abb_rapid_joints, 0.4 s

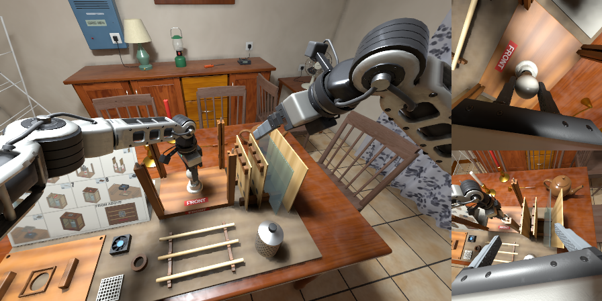R joints 67 39 -46 123 -117 95 38, 459 -104 395, 53 31 -79, 50 -87 0, 110. L joints 80 20 -105 58 -88 69 165, 554 150 119, 0 0 -100, 81 59 0, 43. Torso joints 487. Base. Camera 124 4 608, 76 4 -65, 5 -100 0
T_ROB_R: MoveAbsJ [67.0,38.7,-45.7,123.3,-117.1,95.5,37.8], vmax, fine, tool0;
T_ROB_R: g_MoveTo 110.0;
T_ROB_L: MoveAbsJ [80.5,20.0,-105.3,58.3,-87.8,69.4,165.3], vmax, fine, tool0;
T_ROB_L: g_MoveTo 43.4;
Set_torso [486.6];
Set_base [0.0,0.0,0.0];

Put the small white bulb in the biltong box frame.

T_ROB_L: MoveAbsJ [78.6,18.8,-105.8,56.1,-88.5,68.0,163.3], vmax, fine, tool0;
T_ROB_L: g_MoveTo 40.9;
Set_base [-0.2,0.0,0.0];
